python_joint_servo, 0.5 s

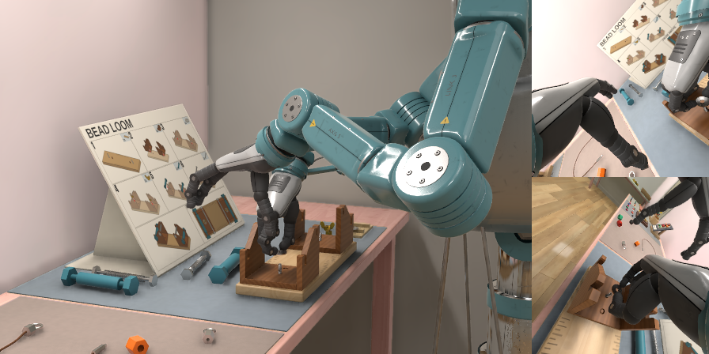R joints 41 1 -62 77 46 -60 -22, 400 116 62, 0 0 -100, 20 98 0, 6, tips 18 33 106, 18 63 108, 6 44 63. L joints 4 44 -20 129 17 -63 34, 431 240 153, 21 -4 -98, -96 17 -21, 96, tips 15 24 116, 21 -117 118, 4 -118 119. Torso joints 393. Base. Camera -91 1437 471, 36 -92 -19, -93 -36 0
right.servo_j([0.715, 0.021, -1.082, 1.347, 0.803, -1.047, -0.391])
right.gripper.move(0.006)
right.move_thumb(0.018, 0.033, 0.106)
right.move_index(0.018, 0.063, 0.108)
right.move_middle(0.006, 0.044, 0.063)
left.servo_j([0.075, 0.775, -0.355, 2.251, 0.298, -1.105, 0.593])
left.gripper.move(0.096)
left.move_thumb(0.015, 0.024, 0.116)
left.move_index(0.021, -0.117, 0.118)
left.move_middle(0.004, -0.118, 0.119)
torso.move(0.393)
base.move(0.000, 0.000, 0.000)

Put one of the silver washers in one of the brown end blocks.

right.servo_j([0.708, 0.017, -1.085, 1.314, 0.807, -1.020, -0.414])
right.gripper.move(0.000)
right.move_thumb(0.018, 0.037, 0.104)
right.move_index(0.019, 0.059, 0.105)
right.move_middle(0.006, 0.045, 0.063)
left.move_index(0.021, -0.117, 0.117)
left.move_middle(0.004, -0.117, 0.119)
